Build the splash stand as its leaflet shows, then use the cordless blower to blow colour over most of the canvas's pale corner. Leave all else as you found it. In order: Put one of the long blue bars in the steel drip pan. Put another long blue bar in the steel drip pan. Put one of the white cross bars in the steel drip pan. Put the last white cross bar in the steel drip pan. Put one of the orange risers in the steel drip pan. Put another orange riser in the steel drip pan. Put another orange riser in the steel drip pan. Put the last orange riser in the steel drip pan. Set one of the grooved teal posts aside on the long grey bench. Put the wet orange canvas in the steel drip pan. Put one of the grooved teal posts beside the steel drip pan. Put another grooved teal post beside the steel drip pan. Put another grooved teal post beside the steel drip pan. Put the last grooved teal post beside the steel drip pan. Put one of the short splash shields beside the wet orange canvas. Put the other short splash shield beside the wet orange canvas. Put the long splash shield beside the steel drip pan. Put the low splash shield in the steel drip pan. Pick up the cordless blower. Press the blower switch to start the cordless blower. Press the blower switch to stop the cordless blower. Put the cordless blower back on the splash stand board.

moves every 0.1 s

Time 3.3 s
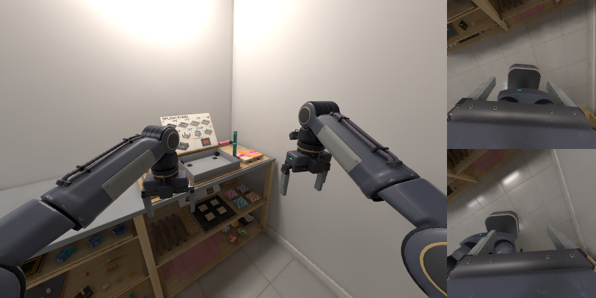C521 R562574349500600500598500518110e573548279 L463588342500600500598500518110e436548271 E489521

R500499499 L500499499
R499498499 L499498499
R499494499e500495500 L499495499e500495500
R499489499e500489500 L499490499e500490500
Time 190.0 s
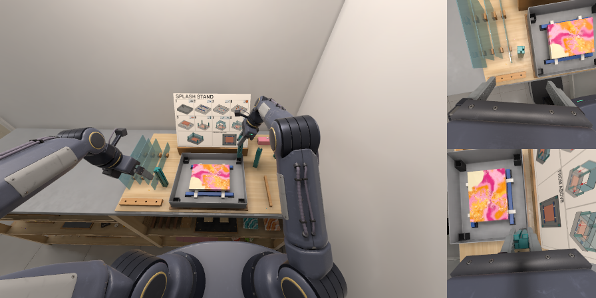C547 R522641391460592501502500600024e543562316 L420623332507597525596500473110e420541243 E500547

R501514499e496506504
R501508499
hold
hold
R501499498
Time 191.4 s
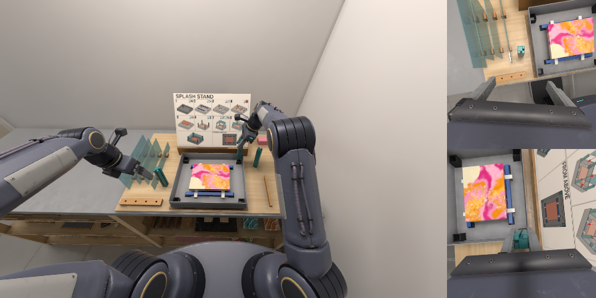C547 R522646391460592501502500600024e542564318 L420623332507597525596500473110e420541243 E500547

R501512499
R501506499500500500500
hold
R501499499
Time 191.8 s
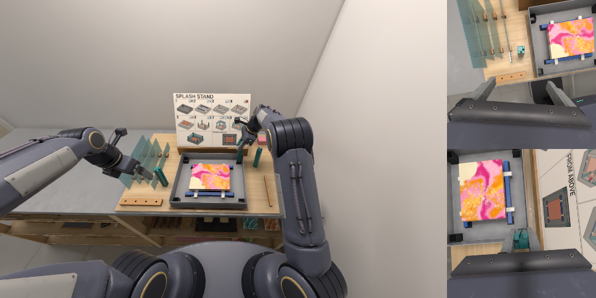C547 R522650391460592500502500600024e542565319 L420623332507597525596500473110e420541243 E500547

hold
R501500499
R500504499
R500509499
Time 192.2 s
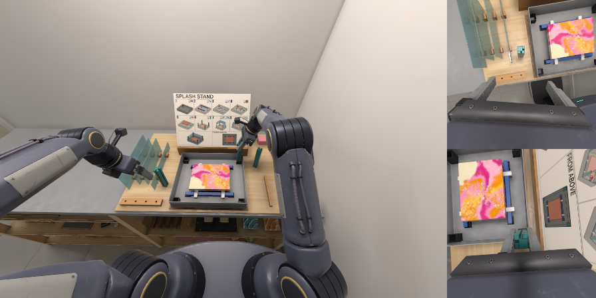C547 R522651391460592501502500600024e542565319 L420623332507597525596500473110e420541243 E500547

R501511499
R501510499
R501505499
hold
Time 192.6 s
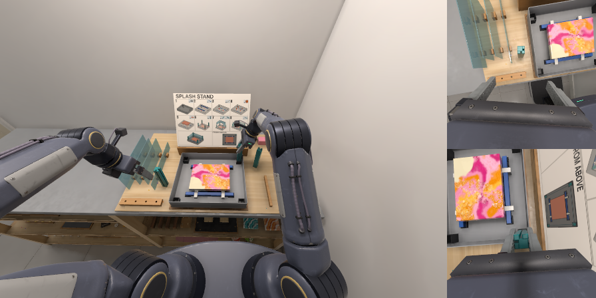C547 R522655391460592501502500600024e542567320 L420623332507597525596500473110e420541243 E500547

hold
R501500499500500500516 L502505507497498501460
R501498499 L504512516494497501460
R501489500 L506519525492496502460
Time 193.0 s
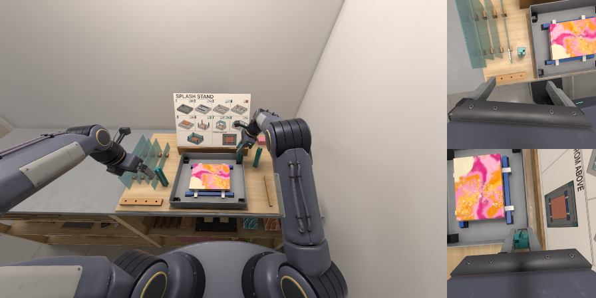C547 R522655391460592501502500600024e542567320 L421625335506598521597500475103e421539250 E500547

R501476500 L507523530490495502460
R501461498e499487490 L507524531489494502462
R503453496e500485487 L507523531489494502500
R507451491500503499500e503480483 L505518524492496502500e519508550
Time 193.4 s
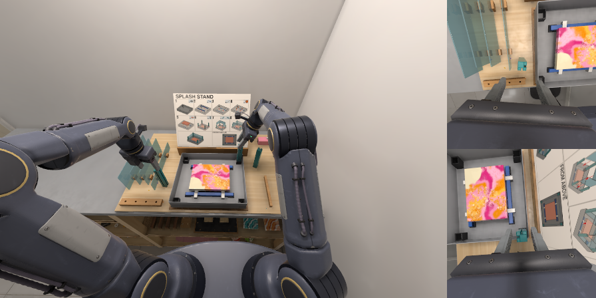C547 R523641391460592501502500600040e542562316 L424635348502600506599499483059e429540276 E500547

R513454486499508499500e505477478 L504513517494497502500
R520463479499513499500 L503506508
R526473475500516498500
R529480472500517498500
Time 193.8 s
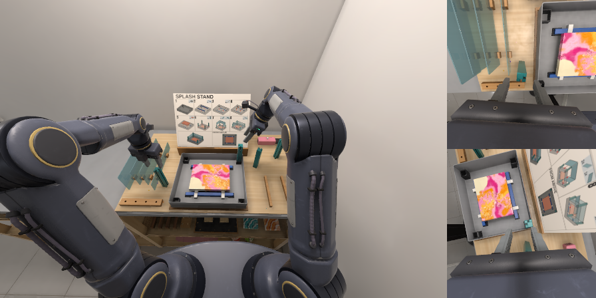C547 R530625383463592507519500598040e545550303 L425639353500600500599500486051e433542285 E500547

R530483470499518498500
R531486470499518498500
R531488470499518498500
R531490470499518498500e509485467
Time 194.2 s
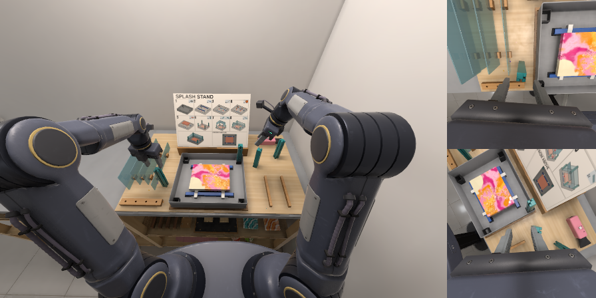C547 R543619371468593516544500590040e550541288 L425639353500600500599500486051e433542285 E500547

R530492470499518498500
R530494471498518498500
R531495470498518498500
R531497470498518498500
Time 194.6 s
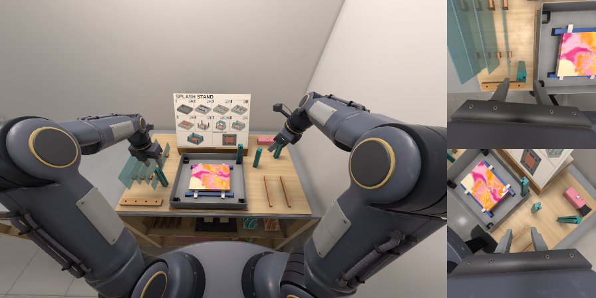C547 R554617361474594521563501577040e556536274 L425639353500600500599500486051e433542285 E500547

R531499469499518498500
R531502469499517498500e522498467
R531504468498517499500e531502466
R527506472498515499500e525503472
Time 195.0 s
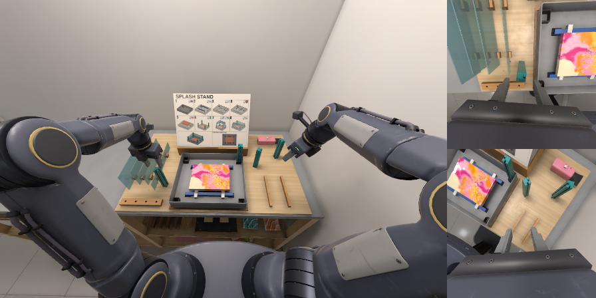C547 R567617348482595525581500558040e567535259 L425639353500600500599500486051e433542285 E500547

R522506477498513499500e501500483
R520505479498512499500e475495492
R521505477498513499500e467495494
R523507476499514499500e471497496
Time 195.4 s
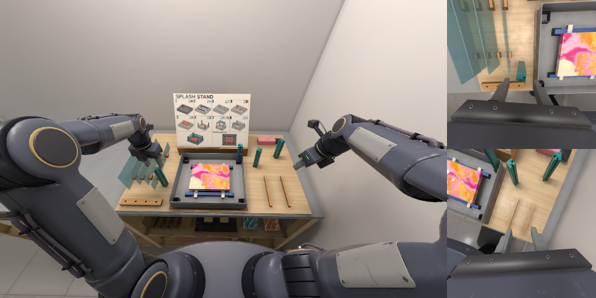C547 R578620338489596525592501539040e562534253 L425639354500600500599500486051e433542285 E500547

R520506479499513499500e479498497
R516505484499510499500
R509503491
R503501496
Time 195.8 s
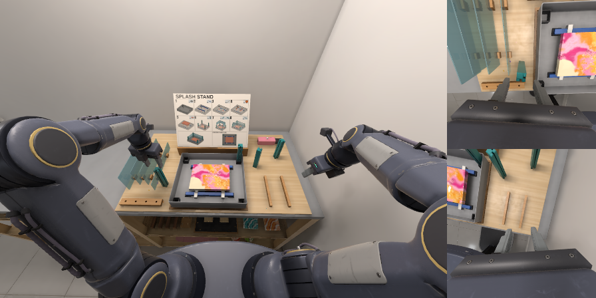C547 R584623331493596526597500526040e556534253 L425639354500600500599500486051e433542286 E500547

hold
hold
hold
R500499499500501500500
hold
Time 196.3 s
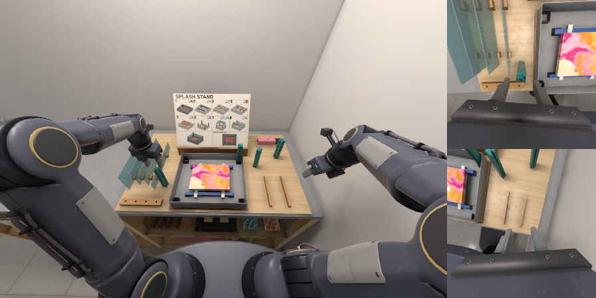C547 R584623331493596525597500525040e555534253 L425639354500600500599500486051e433542286 E500547

R500499499500500500500
hold
L500504499500501500500
L500513500500504500500
L500521500500505500500
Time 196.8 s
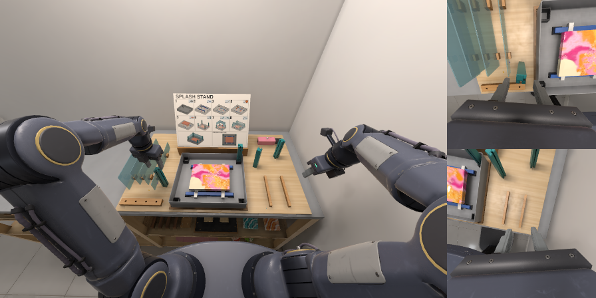C547 R584622331493597525597500525040e555534253 L425643354500600500598500482051e433542287 E500547

L499526500
L499525499
L500520499
L501515499
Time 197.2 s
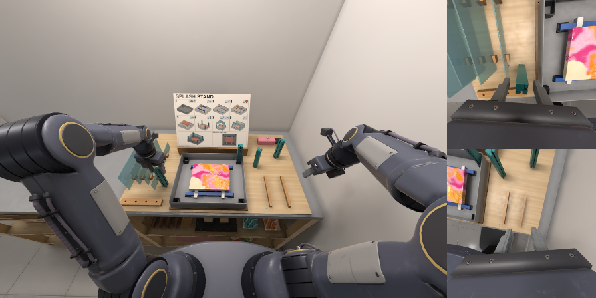C547 R584622331493597525597500525040e555534253 L424652354500600500598500481051e433545292 E500547

L500513499
L500511499500500500460
L500506499500500500460
L500501499500501500460
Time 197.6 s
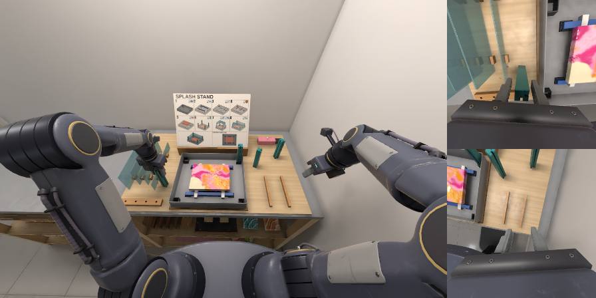C547 R584623331493597525597500525040e555534253 L424656354500600500598500481041e433546295 E500547

L500500499500500500460
hold
hold
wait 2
L500488499
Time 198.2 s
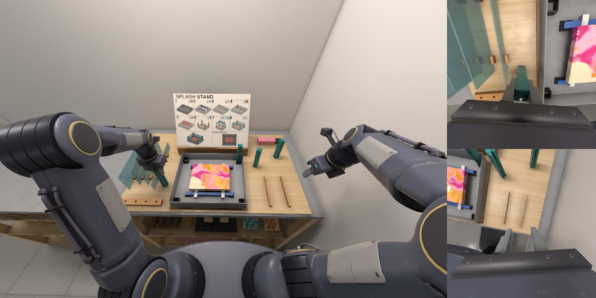C547 R584623331493597525597500525040e555534253 L424656354500600500598500481024e433546295 E500547

L501476500
L503464505
L507460511
L513463523500498500500
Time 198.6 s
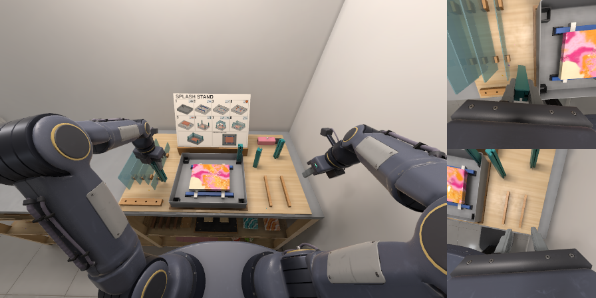C547 R584622331493597525597500525040e555534253 L426644356500600500598500481024e433544290 E500547

L519471532500495500500
L523482540500494500500
L524489543500494500500
L525493543500494500500
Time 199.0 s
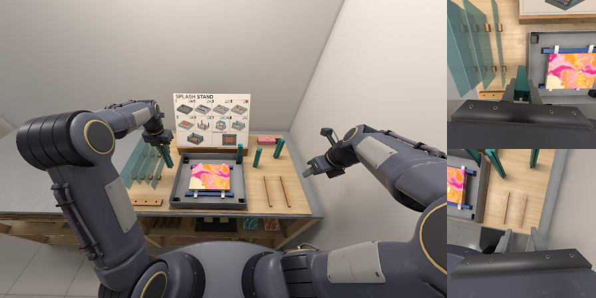C547 R584623331493597525597500525040e555534253 L434635372500600499599500488024e439548299 E500547

L525494543501494500500
L524496542501494500500
L521500537501495500500
L514509525500497500500
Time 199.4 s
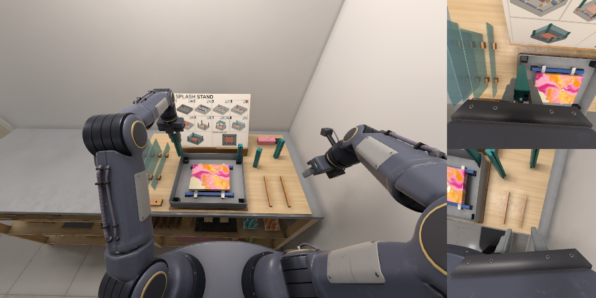C547 R584623331493597525597500525040e555534252 L444634389500600499600500497024e446558313 E500547

L506517511
L501519503
L500516500
L500514499
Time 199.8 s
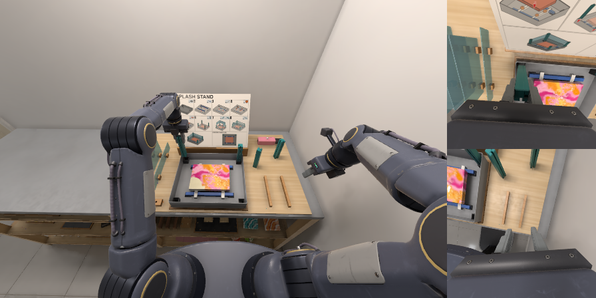C547 R584622331493597525597500525040e555534252 L446641393500600499600500498024e448562317 E500547

L500512498
L499507499
L499502499
hold
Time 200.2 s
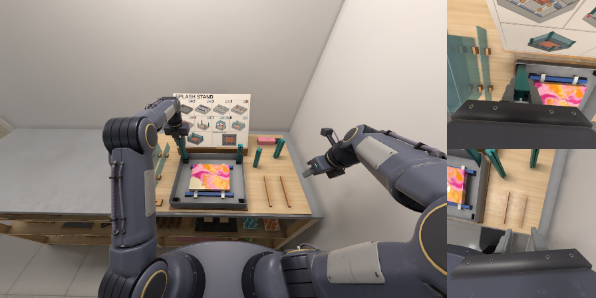C547 R584623331493597525597500525040e555534252 L446645393500600499600500498024e448563318 E500547

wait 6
L500505498501499500500
L500512498
L500514498
L500511499
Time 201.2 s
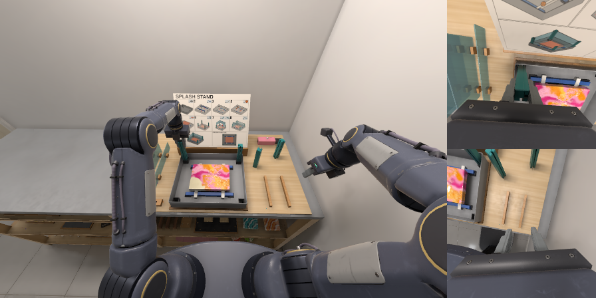C547 R584623331493597525597500525040e555534252 L446649393500600500600500498024e448563319 E500547

L500506499
hold
hold
L500504498
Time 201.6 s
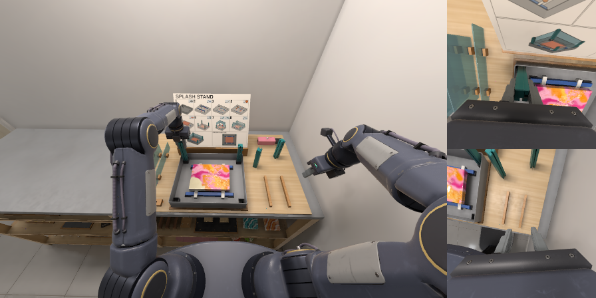C547 R584623331493597525597500525040e555534252 L446651393500600500600500499024e448564319 E500547

L500509498
L500512498
L500510499
L500506499
